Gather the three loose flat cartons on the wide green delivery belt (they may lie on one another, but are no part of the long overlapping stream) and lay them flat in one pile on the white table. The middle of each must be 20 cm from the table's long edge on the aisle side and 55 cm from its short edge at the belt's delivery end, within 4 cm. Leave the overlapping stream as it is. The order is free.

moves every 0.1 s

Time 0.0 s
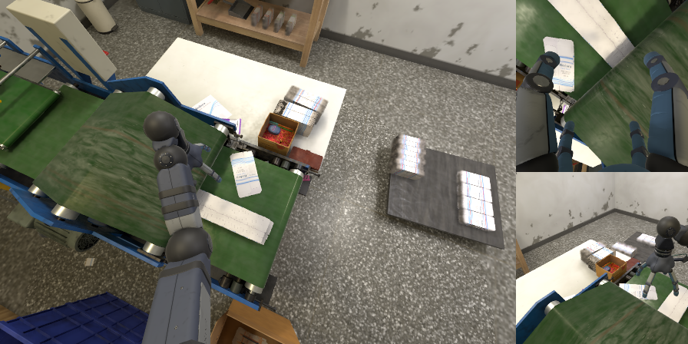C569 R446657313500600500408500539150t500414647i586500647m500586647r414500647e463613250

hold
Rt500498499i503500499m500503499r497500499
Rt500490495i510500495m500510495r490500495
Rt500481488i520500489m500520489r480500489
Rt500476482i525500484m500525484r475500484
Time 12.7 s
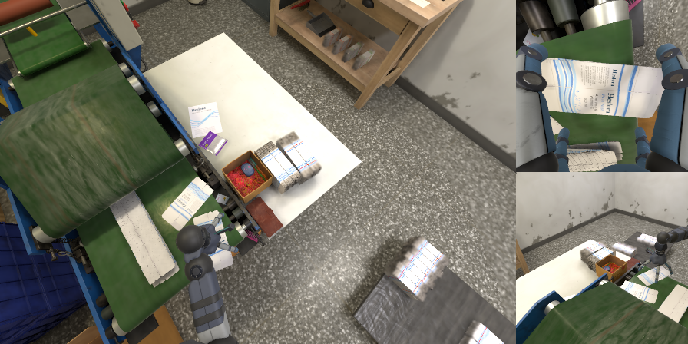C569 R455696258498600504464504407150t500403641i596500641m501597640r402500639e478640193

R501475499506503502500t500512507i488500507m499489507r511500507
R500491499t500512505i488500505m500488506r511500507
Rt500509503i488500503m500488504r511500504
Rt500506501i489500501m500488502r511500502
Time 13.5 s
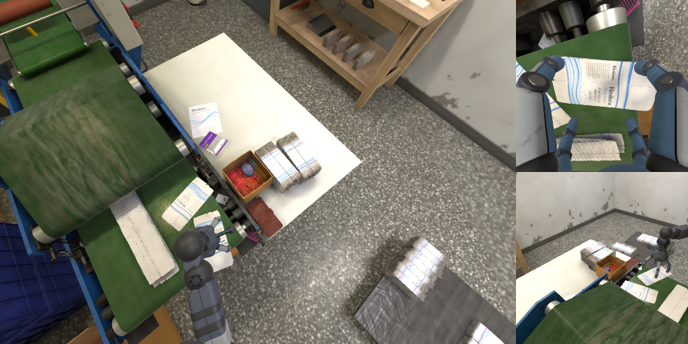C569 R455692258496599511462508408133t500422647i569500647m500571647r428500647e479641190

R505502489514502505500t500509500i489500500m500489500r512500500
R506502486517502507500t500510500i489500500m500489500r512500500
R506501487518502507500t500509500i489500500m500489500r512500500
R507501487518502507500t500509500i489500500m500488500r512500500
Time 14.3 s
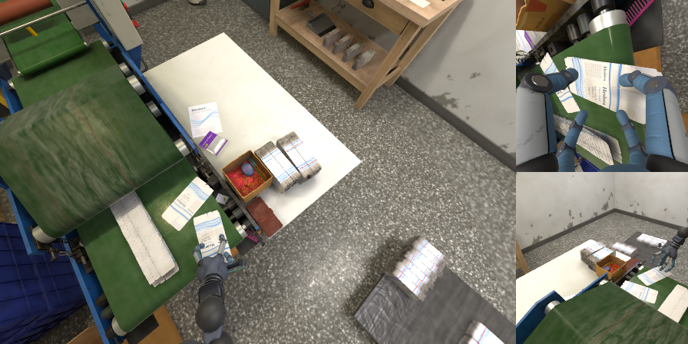C569 R460693248481580557452543423084t500445647i543500647m500544647r456500647e491630152

R507503482519502507500t500509500i488500500m500488500r512500500
R508503480518501507500t500510500i488500500m500488500r512500500
R509503477518501507500t500511500i488500500m500488500r512500500
R512504471519501506500t500511500i492500500m500488500r512500500
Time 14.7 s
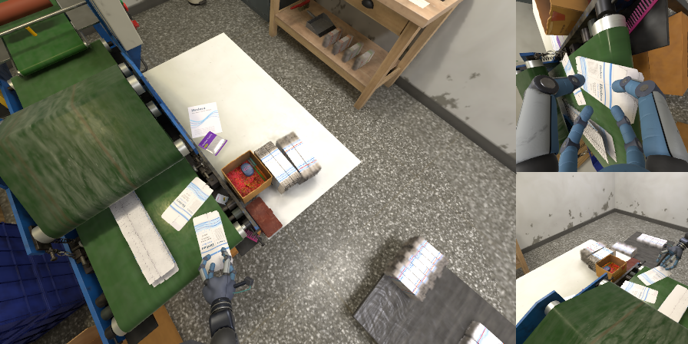C569 R464694240475560576446556438058t500457647i530500647m500531647r469500647e498621140

R511506466518501506500t500512500i494500500m500494500r505500500
R511511465518500506500t500512500i496500500m500495500r505500500
R511516470517500506500t500512500
R506524481514500505500t500506500
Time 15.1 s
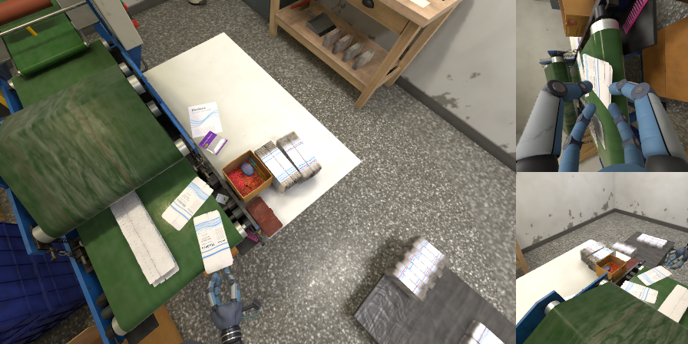C569 R468699226472538588441565453037t500471647i525500647m500525647r475500647e497618135

R503527494511500503500t500506500
R500517501t500502499i497500499m500498499r502500499
hold
R500501499500500500500t500502500i499500500m500500499r500499500
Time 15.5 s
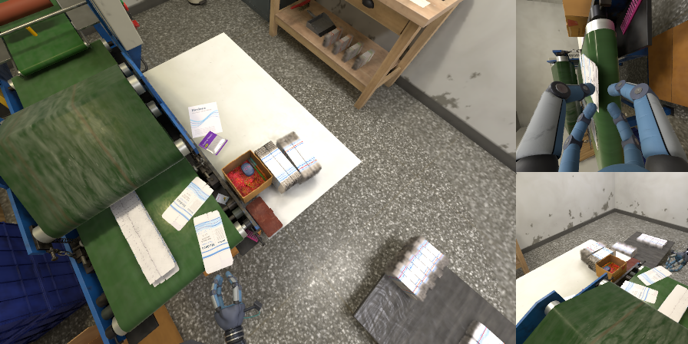C569 R468704225471531591440567458033t500474646i523500646m500523646r477500646e495624142

Ri501500500m500501500r499500500
hold
R499500501
R497500508
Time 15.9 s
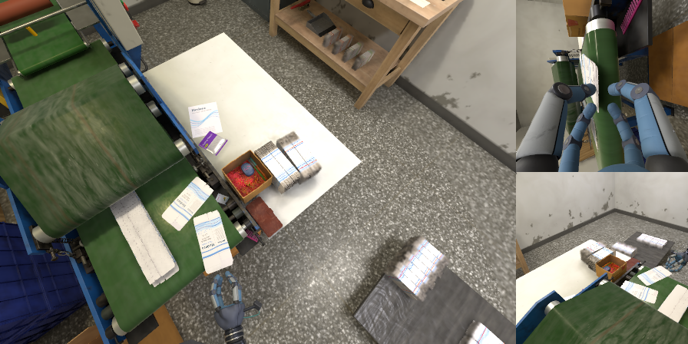C569 R468704226471531591440567458032t500476647i524500647m500524646r476500646e494624142

R495500515
R494499519
R494500518
R494500518
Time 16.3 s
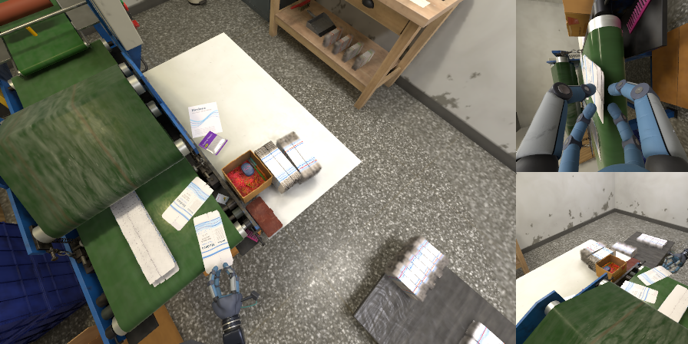C569 R465704233471531591439567458032t500476647i524500647m500524646r476500646e493626145

R495500516
R497500509
hold
hold
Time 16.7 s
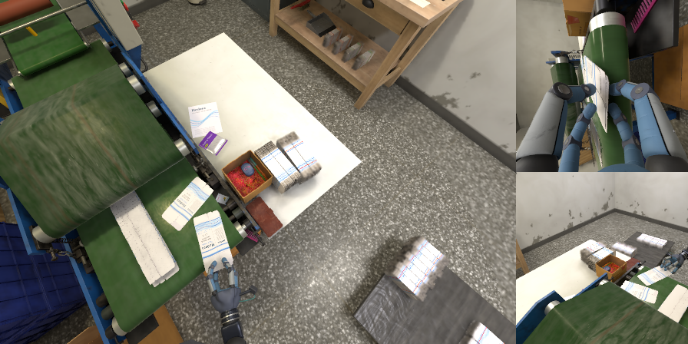C569 R464704237471531591440567458032t500476647i524500647m500524646r476500646e493628147

Rt500503499i498500500m500499500r501500500
Rt500506499i495500500m500496500r504500500
R500500501t500506500
Ri495500500m500496500r504500500
Rt500504500i495500500m500495500r504500500
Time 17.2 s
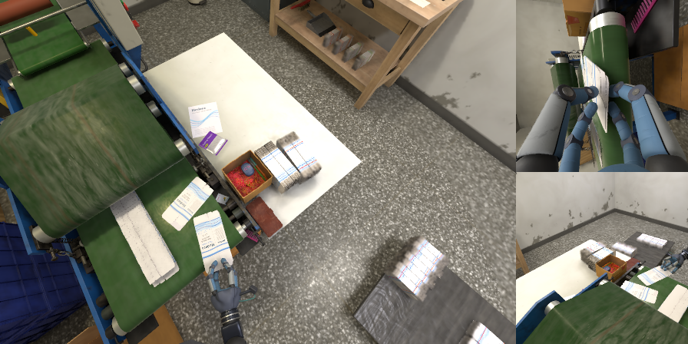C569 R464704237471531591439567458023t500482647i520500647m500521646r479500646e493628147

Rt500505500i495500500r504500500
Rt500505500i495500500m500495500r504500500
Rt500505500i495500500m500495500r505500500
Rt500505500i495500500m500495500r505500500
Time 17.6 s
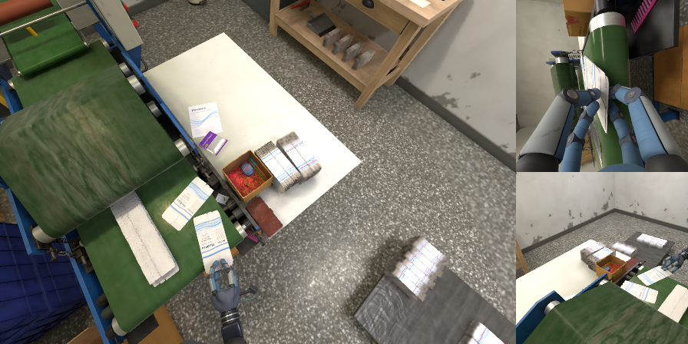C569 R464704237471531591439567458012t500488647i514500647m500516647r484500646e493628147

Rt500505500i494500500m500495500r505500500
Rt500500499i499500499m500495500r505500500
Rt500499499i500499499m500500499r505500500
Rr505500500
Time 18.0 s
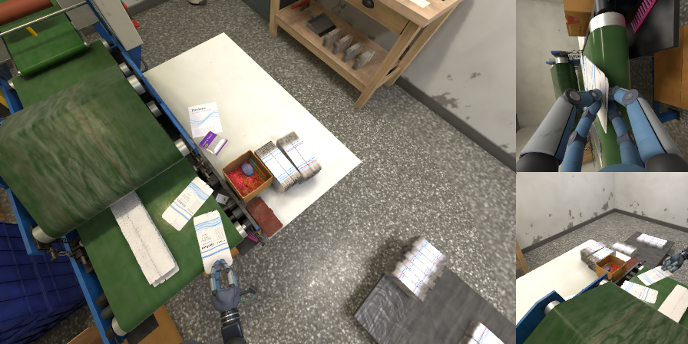C569 R464704237471531591440567458008t500489647i513501647m501512647r489500647e493628147

Rt500507497i489499495m499490495r508500496
Rt500518490i474499484m499474485r522500484
Rt500526483i462499472m499463473r534501472
Rt500526481i463499469m498463470r536502468
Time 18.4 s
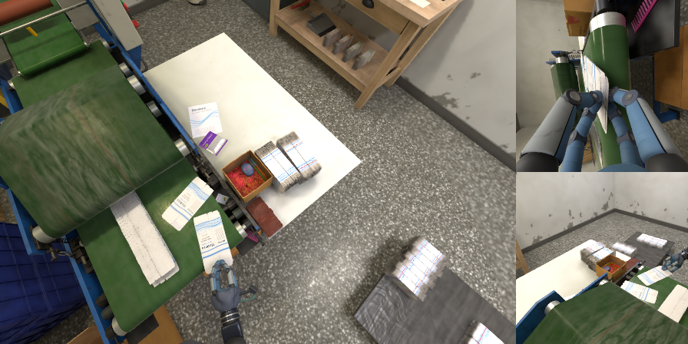C569 R464704237471530591439568458002t500492645i510502646m502510646r491498646e493628147

Ri464498471m498464471r535502470
Rt500525482r534502471
Rr534503472
Rr534502471
hold
Ri464497471m497464470
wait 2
R500486500501500501500
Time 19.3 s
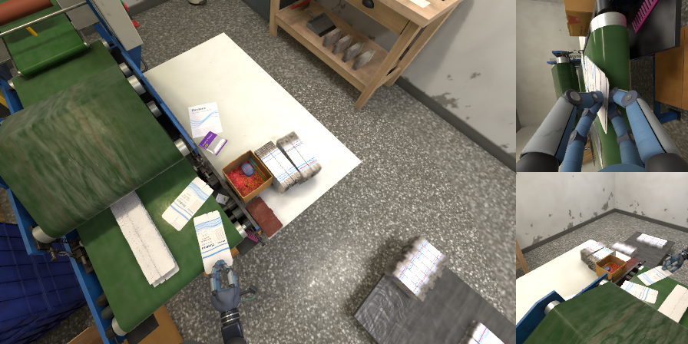C569 R464704237471530591439568458001t500492645i509502646m502509645r492498645e493628147

R500472499502500501500
R502465497503501501500i465497471
R505465497504503502500i465497472m498465471
R511464493505506502500
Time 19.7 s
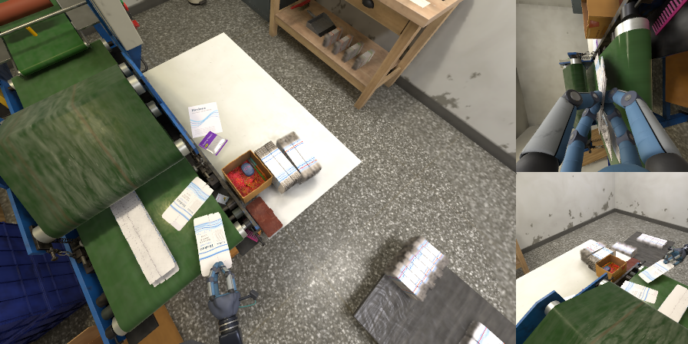C569 R466689236473525593437568464000t500492645i508502645m500508645r492498645e494622139

R517463489505509502500i466496473m499466472
R521464485505512501500
R522468486505513500500
R514480491504509500500
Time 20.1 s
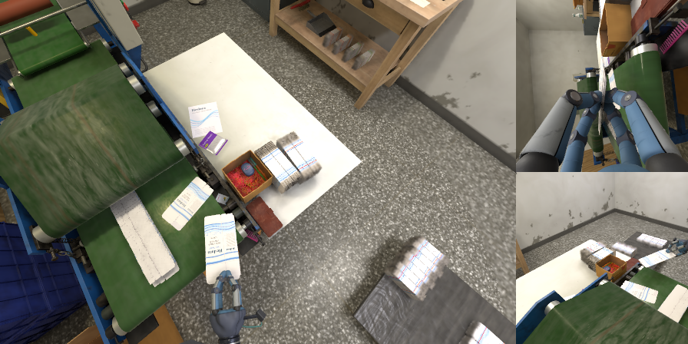C569 R475675230489519598431570479000t500492645i508501645m500508645r492498645e488612128

hold
hold
R500500500
hold
Rt500525481i467495474m500466473 B502502499
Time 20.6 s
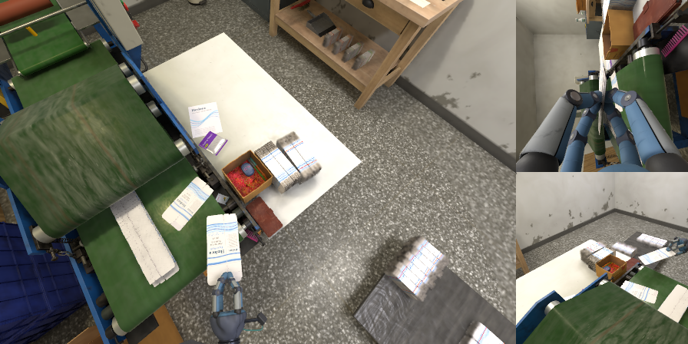C569 R475674230490517598431570481000t500492645i508502645m500508645r492498645e486611126

B506506496
B512510493
B517514490
B522518488
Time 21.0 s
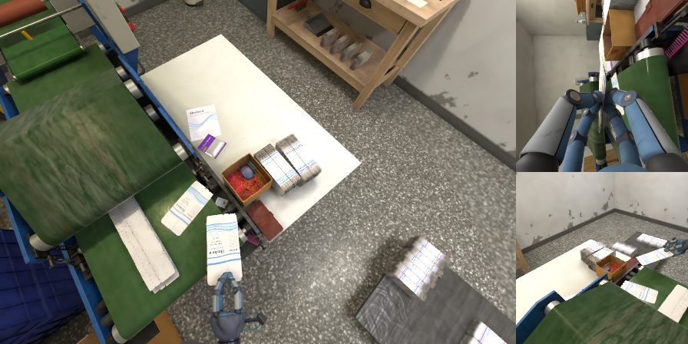C569 R475674230490517598431570481000t500492645i508501645m500508645r492498645e486611126

B526522485
B531526483
Rt500526480i467494474r534502470 B535529480
B539532478
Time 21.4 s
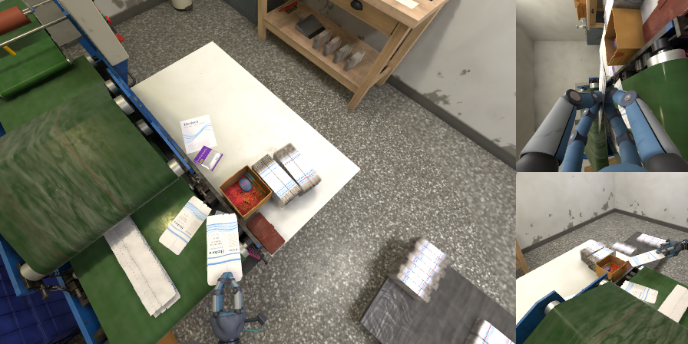C569 R475674230490517598431570480000t500492645i508501645m500508645r492498645e486611126

Rm500467474r534502472 B542535476
B545538475
B549540473
B552541471
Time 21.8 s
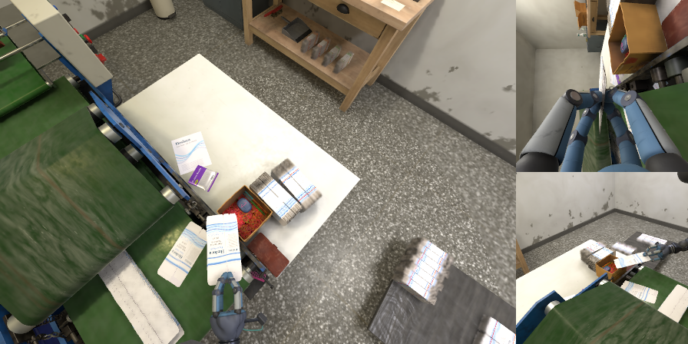C569 R475674230490517598431570480000t500492645i508501645m500508645r492498645e486611126

R500500501 B554543470
B555545469
Rt499526480i468494475m501467474 B556546468
B558547467
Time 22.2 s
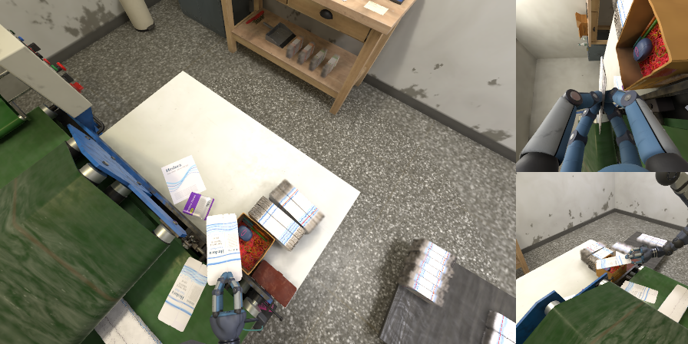C569 R475674230490517598431570481000t500492645i508501645m500508645r492498645e486611126

B558547467
B558547467
B558547468
Rt499527479i468493475 B557546468
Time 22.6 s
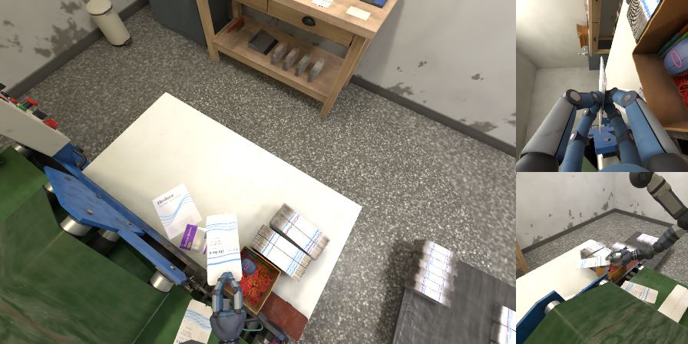C569 R475674230490517598431570480000t500492645i508501645m501508645r492499645e486611126

B556545469
B554544470
B552542471
B550540472
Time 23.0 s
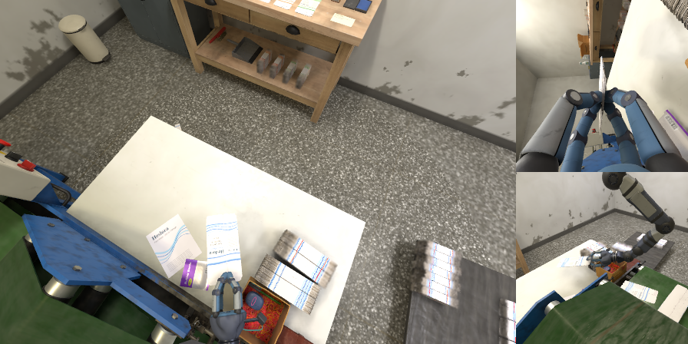C569 R475674230490517598431570481000t500492645i508501645m501508645r492499645e486611126

B547538473
B543536475
B539533478
Rt499527478i468492476m501468475 B535529480
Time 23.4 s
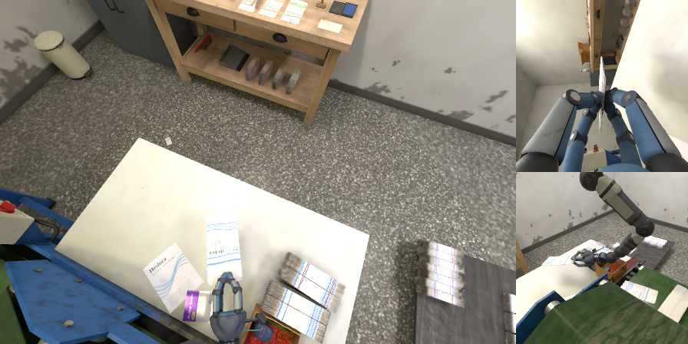C569 R475674230490517598431570481000t500492645i508501645m501508645r492499645e486611126

B532526482
B527522485
B523519487
B518515490
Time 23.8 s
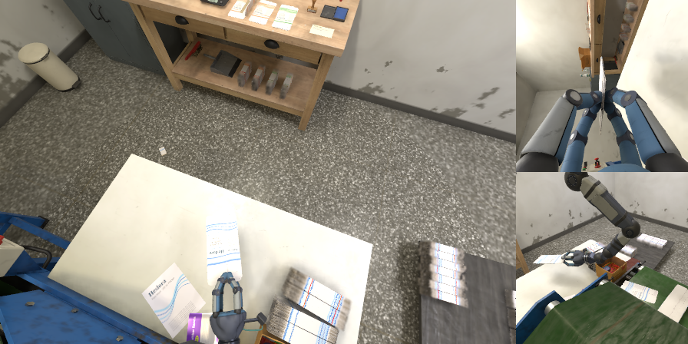C569 R475674230490517598431570481000t500492645i509501645m501508645r492499645e486611126

B513511493
B508507495
hold
hold
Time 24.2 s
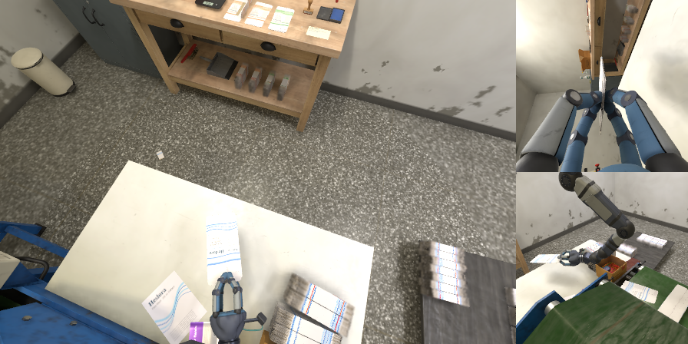C569 R475674230490517598431570481000t500492645i509501645m501508645r492499645e486612126

Rt499528478m501468476
hold
hold
R500517501497500500500
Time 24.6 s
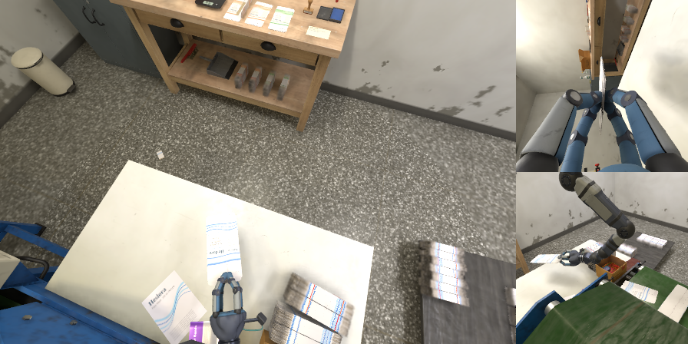C569 R475675230490518598431570480000t500493645i509501646m501508645r492499645e486611126

R501534502493501499500
R501541504492501499500
R500541503491501499500
R501539502491500499500
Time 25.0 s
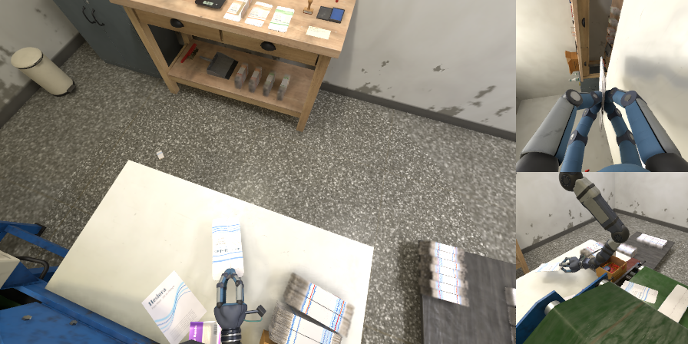C569 R475692231491529595432568473000t500493645i509501646m501508645r492499645e484618133

R500536502491500499500t499528477i468491476
R501530501492500499500
R500523500491501499500t499522484i475497483m501475483r527501480
R500516498490500499500t500508495i491497495m500491495r510500494
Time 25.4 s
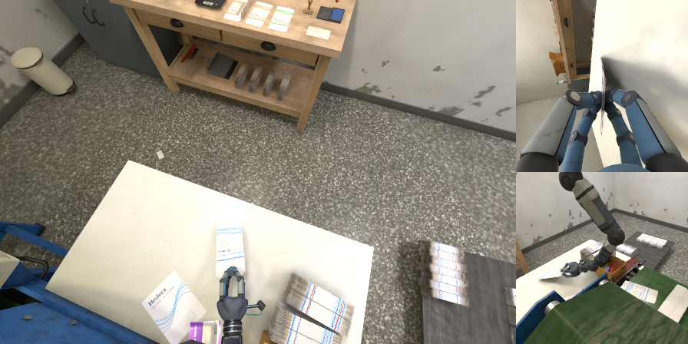C569 R476704231492541591432565465000t500492645i509501646m501509645r492499645e484623138

R500512498489500499500t500499500i499500500m499500500r499500500
R501511497489500499500i500500499m499500500
R500512497488500499500t500500499i500500499m499500499
R500512498488500499500t500500499i500500499m500500499r500500499
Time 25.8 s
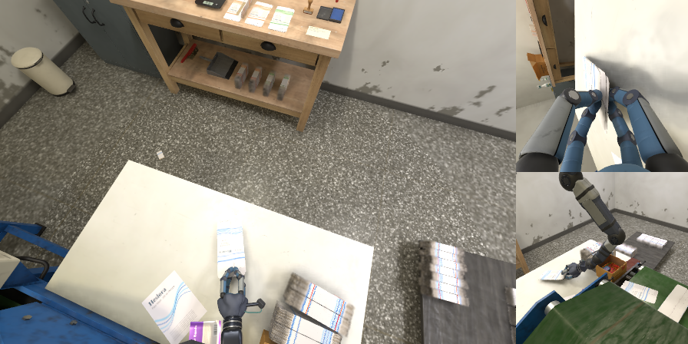C569 R476710230493555583433559455006t500490645i512502646m502512646r489499646e484622137

R500511498489500499500t500498499i501499499m499501498r498500499
R500511498489500499500t500493500i506499499m498506499r494501500
R500510498489500499500t500487501i511498500m498511500r488502501
R500506499493500499500t500485501i513498500m498513500r487502501
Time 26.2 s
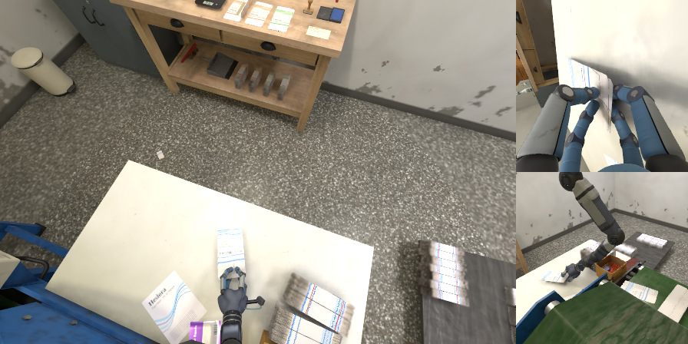C569 R476715229493567574434552446022t500481646i519501646m500519646r482499646e484623138

Rt500493501i509498501m499509501
Rt500499501i503499501m500503501r496500501
Rm500499501r500500501
Ri498500500
hold
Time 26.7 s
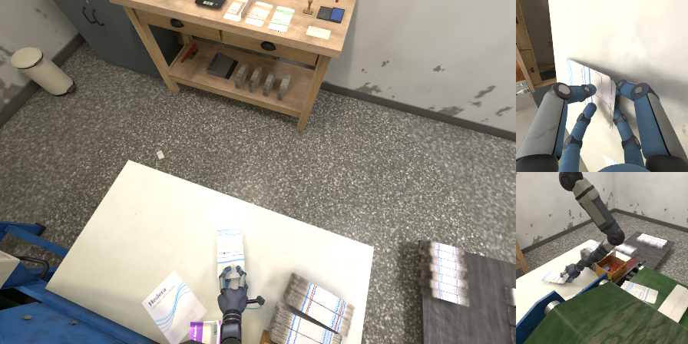C569 R476715229494568573434552446031t500477647i524500647m500524647r476500647e484623138

R501500498
R501500493499500500500
R501501487
R501500484498500500500
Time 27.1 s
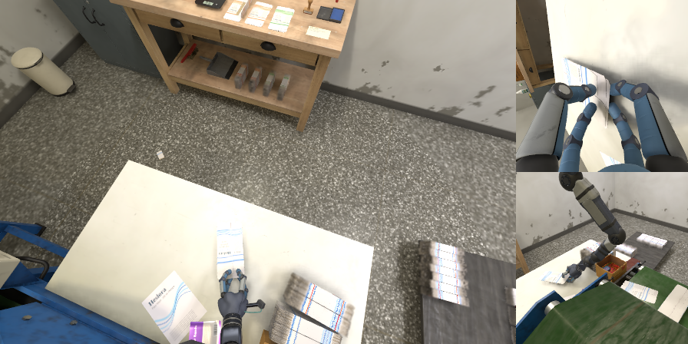C569 R476715225494569572434551445030t500477647i523500647m500523647r477500647e484621137

R502500483
R502500484499500500500
R501496486498500500500t500498500i502500500m500502500r498500500
R500482490496500500500t500495500i505500500m500505500r495500500
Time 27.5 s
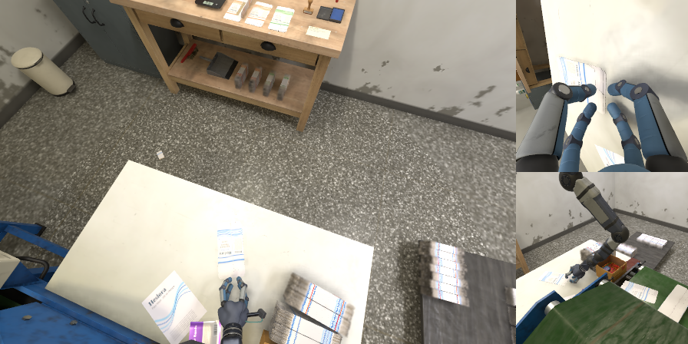C569 R477714219494571570434550443032t500476647i524500647m500524647r476500647e485618133

R500469495495500500500t500491500i509500500m500509500r492500500
R500462498495500499500t500489500i511500500m500511500r489500500
R501461500495500499500t500489500i511500500m500511500r489500500
R500461499495500500500t500493500
